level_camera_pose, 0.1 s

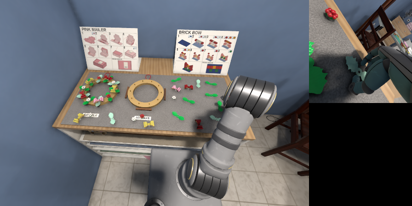R 484 646 367, 0 100 0, 97 0 23, 17, tips 14 18 90, 14 60 91, 5 37 62. Base. Camera 1503, 0 81 58, 100 0 0
R621662342500600500597500523017t500500500i500500500m500500500 B500500500

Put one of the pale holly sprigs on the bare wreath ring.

R621662342500600500597500523013t500504500i500497501
